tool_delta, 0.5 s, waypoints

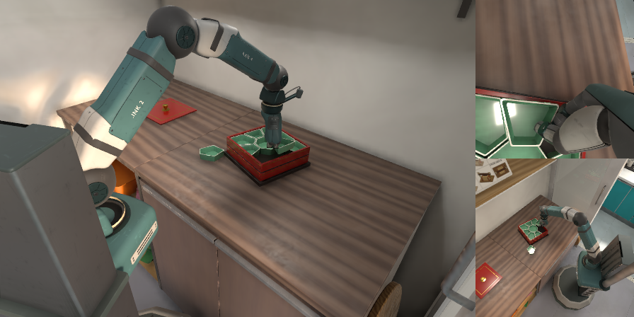R 120 524 880, -2 81 59, -1 59 -81, 0, tips 35 51 120, 21 51 123, 5 40 64. Base. Camera 640, 1 56 83, 100 -1 0

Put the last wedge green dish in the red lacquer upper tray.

R499510515502504502500t495505499i500497499m500500500 B500500500
